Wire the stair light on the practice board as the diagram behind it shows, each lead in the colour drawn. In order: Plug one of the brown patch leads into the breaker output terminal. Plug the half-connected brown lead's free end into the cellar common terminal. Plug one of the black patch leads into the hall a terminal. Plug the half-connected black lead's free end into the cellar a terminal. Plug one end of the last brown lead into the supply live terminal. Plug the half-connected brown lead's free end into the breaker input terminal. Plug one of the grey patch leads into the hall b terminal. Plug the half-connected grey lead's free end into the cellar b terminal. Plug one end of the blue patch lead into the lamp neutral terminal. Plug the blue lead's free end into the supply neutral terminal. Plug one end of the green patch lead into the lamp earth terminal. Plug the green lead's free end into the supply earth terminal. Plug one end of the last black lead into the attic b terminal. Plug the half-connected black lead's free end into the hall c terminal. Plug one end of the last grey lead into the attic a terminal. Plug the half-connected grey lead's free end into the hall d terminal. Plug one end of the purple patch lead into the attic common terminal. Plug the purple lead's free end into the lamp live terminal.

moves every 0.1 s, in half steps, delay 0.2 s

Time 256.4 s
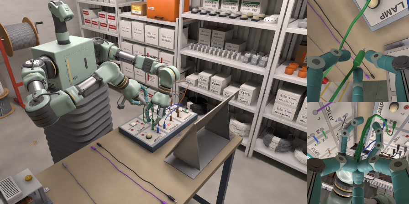C530 R492636477559576527458500591000t500491634i507504633m494504634e403609420 L500666482468590472567543561028t500522647i519489647m481489647e497625564

hold
hold
hold
hold
hold
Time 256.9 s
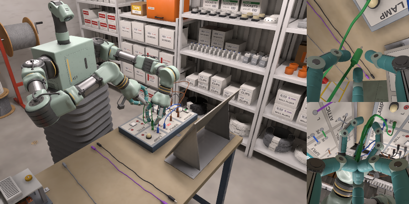C530 R492636477559576527458500591000t500491634i507504633m494504634e403609420 L500666482468590472567543561028t500522647i519489647m481489647e497625564

hold
hold
hold
hold
hold
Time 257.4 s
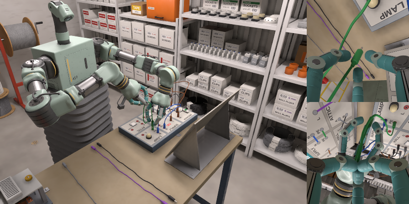C530 R492636477559576527458500591000t500491634i507504633m494504634e403609420 L500666482468590472567543561028t500522647i519489647m481489647e497625564

hold
hold
hold
hold
hold
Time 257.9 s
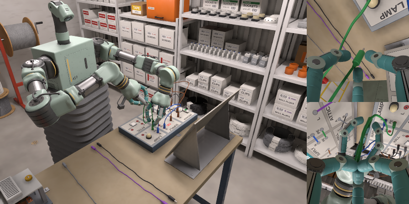C530 R492636477559576527458500591000t500491634i507504633m494504634e403609420 L500666482468590472567543561028t500522647i519489647m481489647e497625564

hold
hold
hold
hold
hold
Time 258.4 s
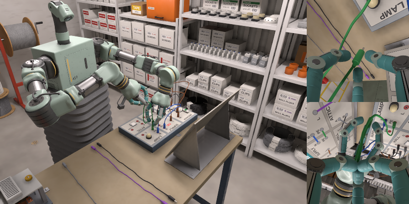C530 R492636477559576527458500591000t500491634i507504633m494504634e403609420 L500666482468590472567543561028t500522647i519489647m481489647e497625564

hold
hold
hold
hold
L492502500t500498500i498501500m502501500
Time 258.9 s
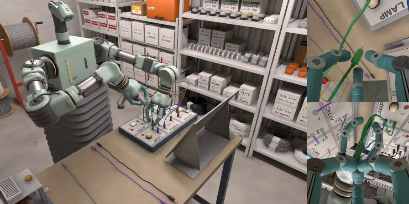C530 R492636477559576527458500591000t500491634i507504633m494504634e403609420 L500666482468590472567543561028t500522647i519489647m481489647e497625564

L486506499t500495500i496502500m504502500
L486506499i496502500m504502500
L490500502t500495500i496503500m504502500
Lt500495500i496503500m504503500
Lt500495500i496503500m504503500
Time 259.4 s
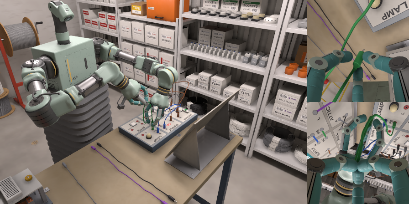C530 R492636477559576527458500591000t500491634i507504633m494504634e403609420 L499667481468591472567543561019t500517647i515491647m484491647e496626564

Lt500495500i495502500m505503500
L498498502t500495500i495502500m505503500
Lt500493496i491505494m510505494
L498498502t500487492i482511487m519510487
Lt500481487i475515480m525514480
